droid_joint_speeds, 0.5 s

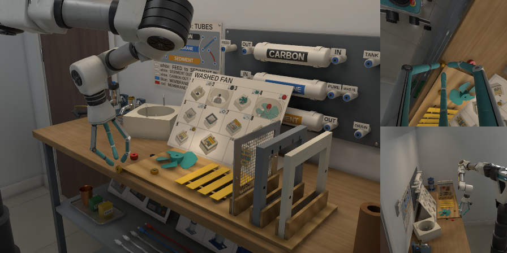R joints 74 84 -109 142 -135 70 -92, 266 -304 48, 23 -8 -97, 91 -33 24, 25, tips 0 -19 200, 17 10 200, -16 9 199. Torso joints 478. Base. Camera -600 -951 513, 86 39 -32, 41 -91 -1

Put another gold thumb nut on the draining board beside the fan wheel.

[-0.07, -0.07, -0.03, -0.09, -0.08, -0.06, 0.07, 0.85, 0.000, 0.000, 0.000, 0.000, 0.000, 0.000, 0.000, 0.000, 0.000, 0.000, 0.000, 0.000, 0.000]
